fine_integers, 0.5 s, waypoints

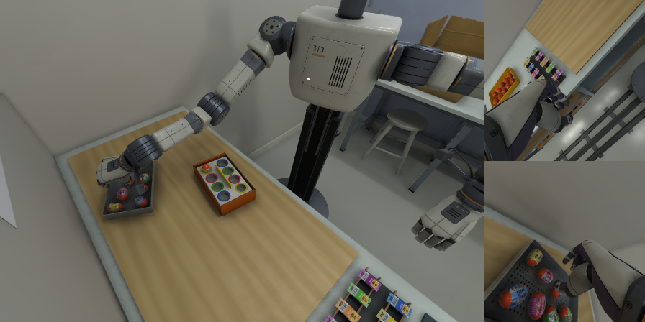R 700 -460 88, -12 -36 -92, 72 -68 18, 26, tips 15 19 125, 15 75 126, 6 44 74, -10 40 66, -21 39 59. L 392 399 138, -27 16 -95, -82 48 31, 18, tips 15 -30 124, 21 -63 126, 4 -63 125, -13 -64 122, -28 -66 109. Base. Camera 897 130 688, -61 -35 -71, -52 86 2
69997,-45975,8818,26075,10756,-3608,2559,1472,1880,12454,1480,7508,12568,593,4371,7400,-994,3987,6582,-2091,3857,5927,39159,39910,13843,14725,-25630,-4139,1799,1489,-3025,12408,2084,-6348,12555,403,-6298,12505,-1274,-6425,12183,-2769,-6568,10943,0,0,0

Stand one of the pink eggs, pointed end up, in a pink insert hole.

70017,-46085,4954,26086,10778,-3596,2530,1483,1813,12460,1468,7446,12567,574,4404,7365,-1001,3977,6581,-2052,3864,5931,39157,39914,13843,14728,-25627,-4134,1810,1487,-3034,12407,2085,-6336,12552,404,-6246,12464,-1282,-6392,12148,-2766,-6574,10941,7,15,-1
